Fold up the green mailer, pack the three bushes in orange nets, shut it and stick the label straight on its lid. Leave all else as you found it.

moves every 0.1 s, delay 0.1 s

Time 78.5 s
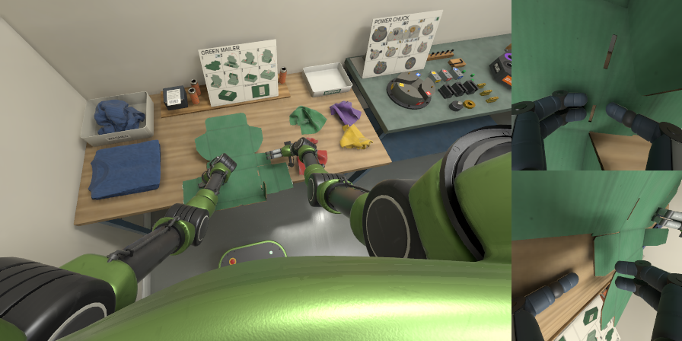C564 R517739387417555510449434446046t500468629i512531630m488531631e551643303 L445746347491599508406494466023t500520627i512480626m488480628e451644278

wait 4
R498500499
hold
hold
hold
R489500496
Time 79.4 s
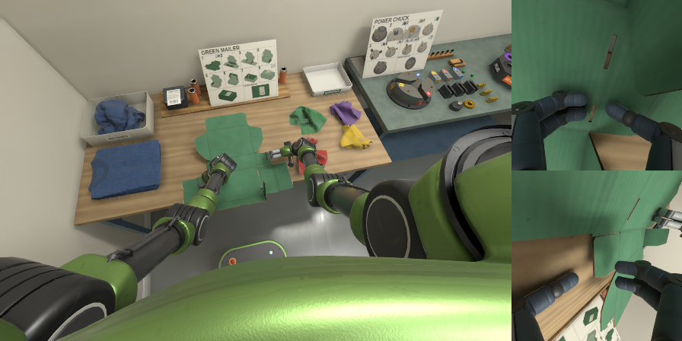C564 R516739387418556510448434446046t500468629i512531630m488531631e551643303 L445746347491599508406494466023t500520627i512480626m488480628e451643279

R479500493
R470500491
R468498490
R477489488
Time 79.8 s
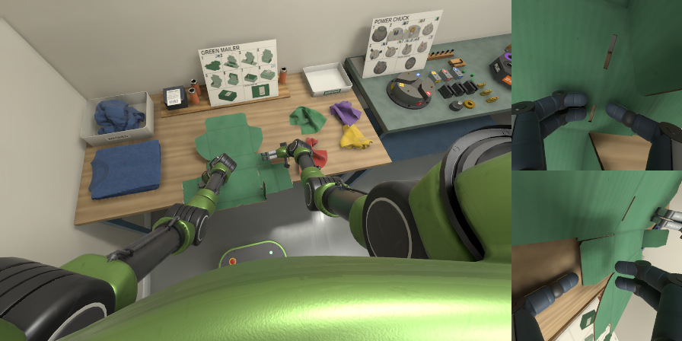C564 R510739385418556510448434446046t500468629i512531630m488531631e549645301 L445746347491599508406494466023t500520627i512480626m488480628e451643279

R487478486
R491470482
R488467480
R479470480
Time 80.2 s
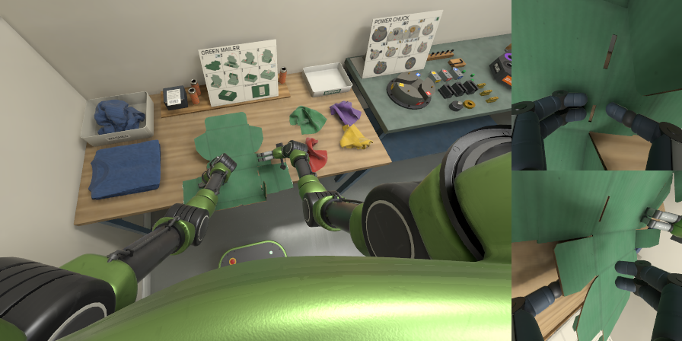C564 R505732380418556510448434446047t500467630i512531630m488531631e547649291 L445746347491599508406494466023t500520627i512480626m488480628e451643279

R471475482
R464484485
R460493489
R459504494t500502500
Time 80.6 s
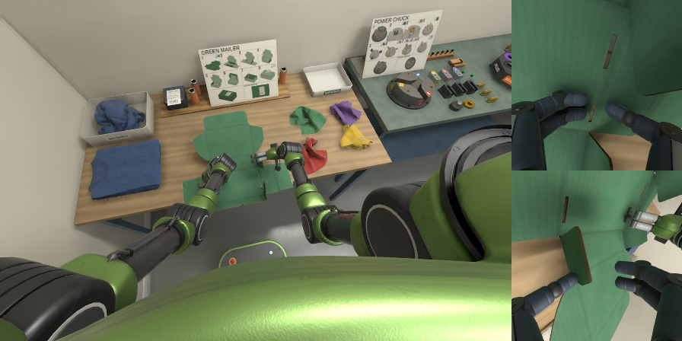C564 R497725375418556511448434446047t500467630i512531630m488531631e547651280 L445746347491599508406494466023t500520627i512480626m488480628e451643279

R461513498
R467519503
R474521505
R484516505
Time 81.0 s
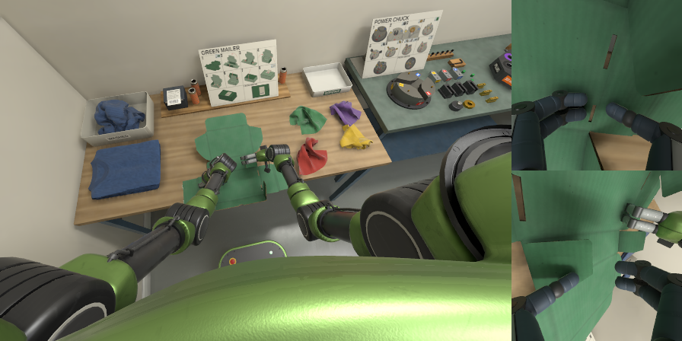C564 R485729375418556510448434446045t500469629i512531630m488531631e544651283 L445746347491599508406494466023t500520627i512480626m488480628e451643279

R494507502
R510490497
R525477493t500499500
R541476495
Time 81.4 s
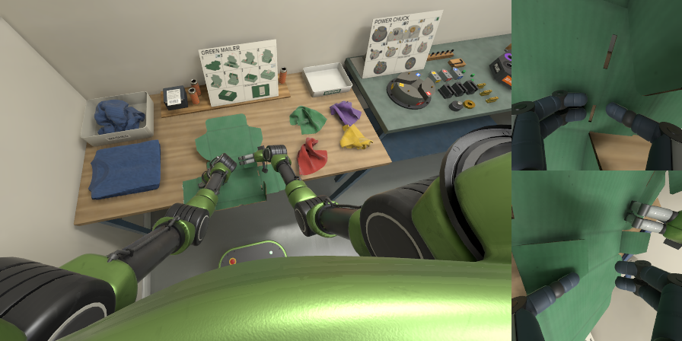C564 R484730375418556510448434446045t500469629i512531630m488531631e542650286 L445746347491599508406494466023t500520627i512480626m488480628e451643279

R551482501
R557489507
R558492512
R553497519
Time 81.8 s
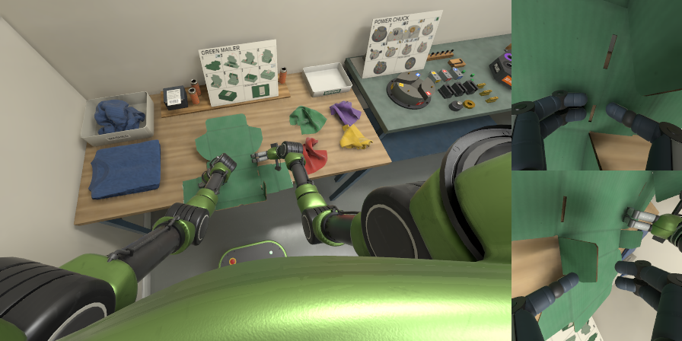C564 R501724376418556510448434446046t500468629i512531630m488531631e547652280 L445746347491599508406494466023t500520627i512480626m488480628e451643279

R544503526500501499500
R525516531499504497500
R507528533498506495500
R495536534497508493500
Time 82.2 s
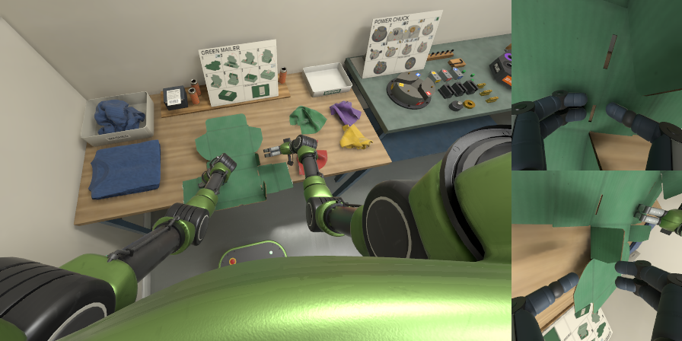C564 R514726384418556512447434447046t500468629i512531630m488531631e550650287 L445746347491599508406494466023t500520627i512480626m488480628e451643279

R488537532497509493500
R479527520498507494500
R469515506
R462506496
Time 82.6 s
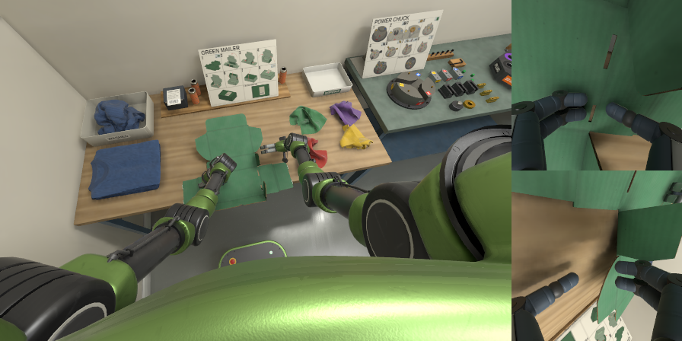C564 R510737393423562517438436454046t500468629i512531630m488531631e547643303 L445746347491599508406494466023t500520627i512480626m488480628e451643278

R460501492
R459500491
R459500491
R458500491i500501501
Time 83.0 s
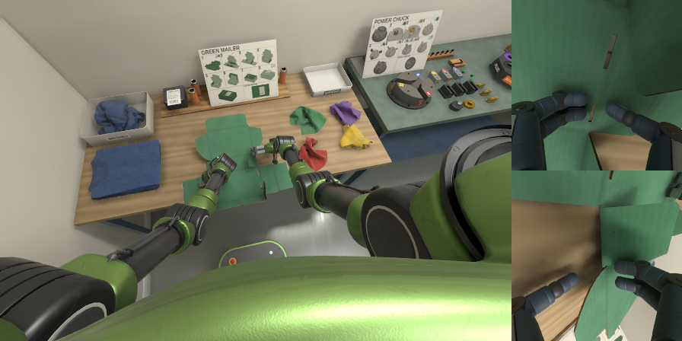C564 R498738391424563517437437455045t500468629i512530630m488531631e542643304 L445746347491599508406494466023t500520627i512480626m488480628e451643279

R460499491
R471492492
R484484492i500501501
R495478490
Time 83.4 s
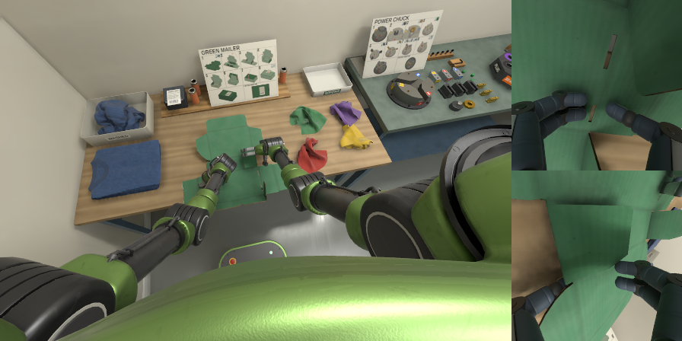C564 R486737388424563517437437455046t500468629i512531631m488531631e538643302 L445746347491599508406494466023t500520627i512480626m488480628e451643279

R500476488502500500500
R502477485508500502500
R502479482515500503500i500500499
R503482479520500504500
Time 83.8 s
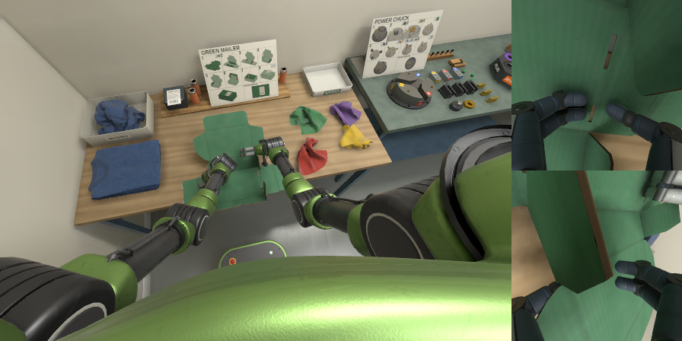C564 R486730385424562520438438452046t500468630i512531631m488531631e540648292 L445746347491599508406494466023t500520627i512480626m488480628e451643279

R504484476523500505500
R504486474523500505500
R504489473523500505500
R505492473523500505500
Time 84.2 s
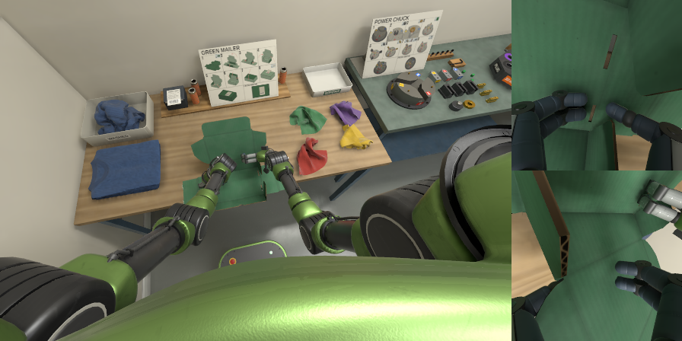C564 R488725379421553532440447440046t500468630i512531630m488531631e545652274 L445745347491599508406494466023t500520627i512480626m488480628e451643279

R505494473522500505500
R503496479517500503500
hold
R499498495504500501500
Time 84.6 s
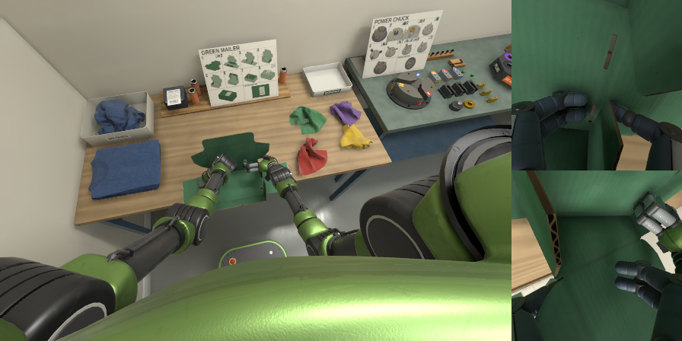C564 R489722370419539544443461428047t500467630i512531630m488531631e549653262 L445745347491599508406494466023t500520627i512480626m488480628e451643279

hold
hold
Rt500502499
hold
L498508497t500500501i500500504m500501501
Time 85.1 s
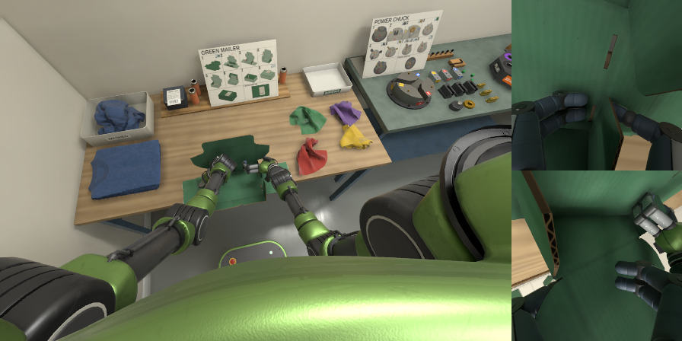C564 R489722369418537544443462427047t500467630i512531630m488531631e550653260 L445745347491599508406494466023t500520627i512481626m488480628e451643279

Rt500502500 L501509499500500500500t500495498i500503502m500505499
L503509500t500490495i500507501m500509498
L504509501t500488494i500508500m500509497
L503507500501500500500t500491496i500506501m500508498
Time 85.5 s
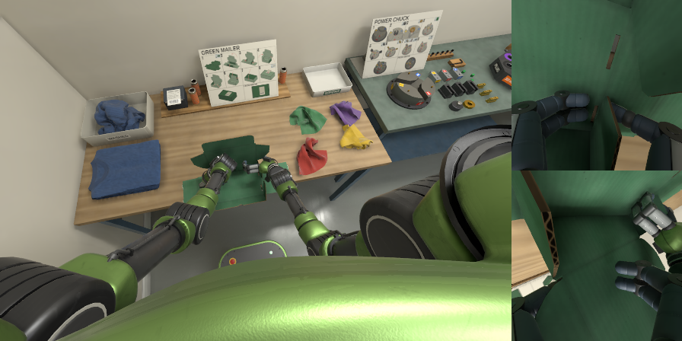C564 R489722369418537544443462427047t500467629i512531630m488531631e550654260 L446746348491599508406494466015t500517625i512484624m488484627e452643280

L502506499t500493499i500504503m500506500
L501506499t500495500i500504503m500505500
Rt500503499 L502506499t500495500i500504503m500505500
L502506499500500500500t500494499i500504503m500505500
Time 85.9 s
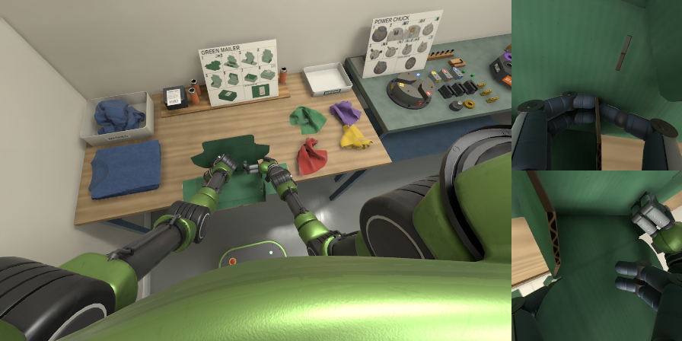C564 R489722369418537544443462427047t500467630i512531630m488531631e550653260 L448746348493599509406496467000t500508623i512492623m488492625e452643280

L503507500t500493498i500504502
L504507500i500504501m500504498
Rt500502500 L505507500t500492497i500504501m500504498
L505507501i500504501
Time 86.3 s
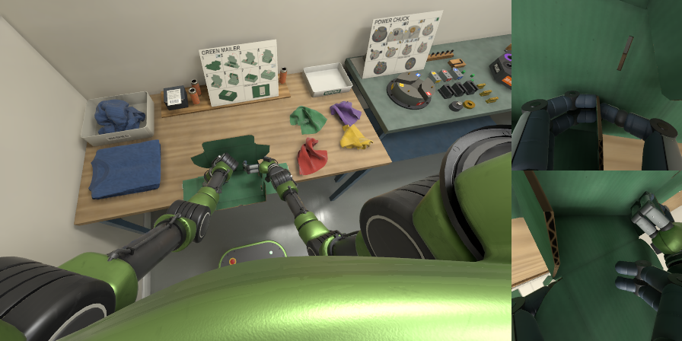C564 R490722370418537544443462427046t500468629i512531630m488531631e550653261 L449746349494599508406497467000t500509624i512493624m488495626e453642281

hold
hold
L504507500501500500500
hold
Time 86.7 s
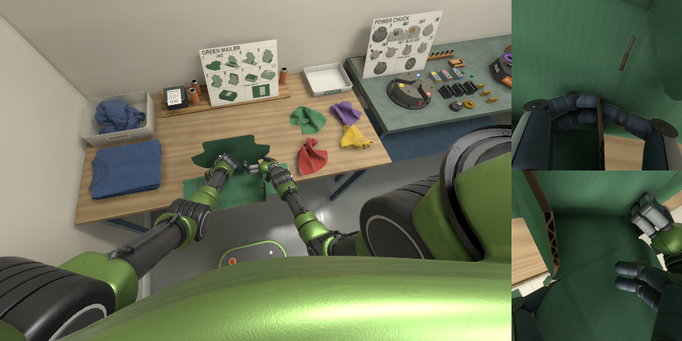C564 R490722370418537545443462427046t500468629i512531630m488531631e551654261 L449746349494599508406497467000t500510624i512494624m488496626e453642282

Rt500503500
L503508499500500501500
hold
hold
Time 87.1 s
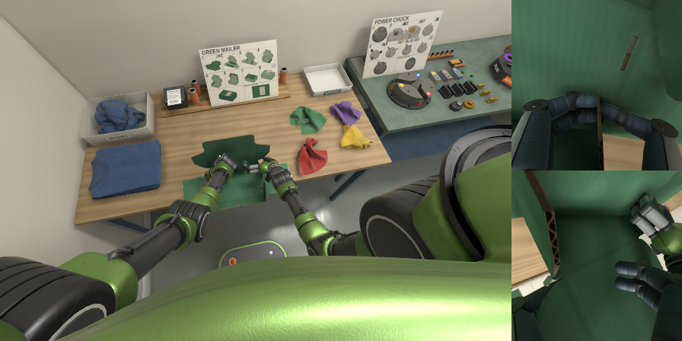C564 R490722370418537545443462427046t500468630i512531630m488531631e551654261 L450746349494599509406497466000t500510624i512494624m488496626e453642281

hold
R499500503498500499500t500498504i500504504m500504504
R502500505497500499500t500489516i500508513m500509513
R515500508t500489517m500508513 L502507499
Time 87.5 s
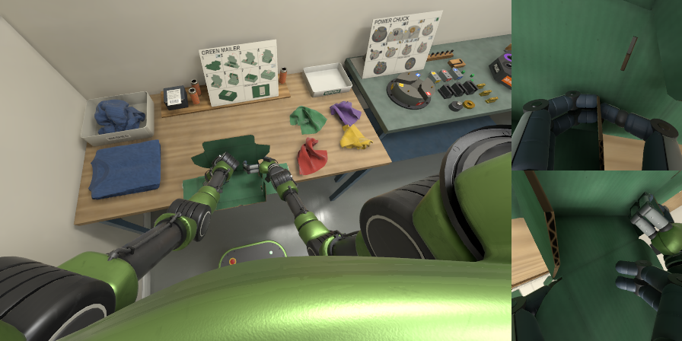C564 R490722370418537544443462427050t500466632i512533632m488533633e550654261 L450746349494599508406497466000t500510624i512494624m488496626e453642282

R531500511498500499500t500492513m500504508
R545500513t500497506i500504504m500504504 L502508499
R554500513t500499501i500503503 L502509498
R558500513t500500498 L501510498
